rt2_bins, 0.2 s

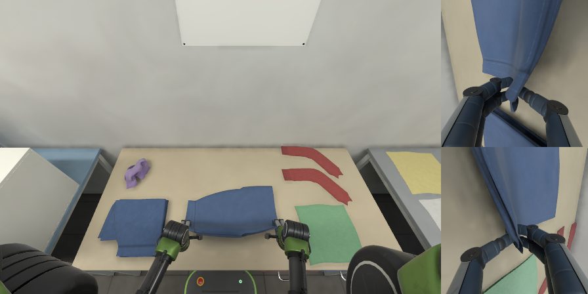R 346 -270 838, 60 0 -80, 80 0 60, 0, tips 0 -7 140, 12 9 145, -12 11 145. L 343 161 835, 59 0 -81, -81 0 -59, 0, tips 0 8 142, 12 -10 145, -12 -8 144. Base. Head 0 52. Camera 106 0 1761, 62 0 -78, 0 -100 0

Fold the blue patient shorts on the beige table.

0 128 128 128 128 128 128 255 128 128 128 128 128 128 128 128 128 125 128 125 128 129 128 255 128 128 128 128 128 128 128 128 128 128 128 128 128 128
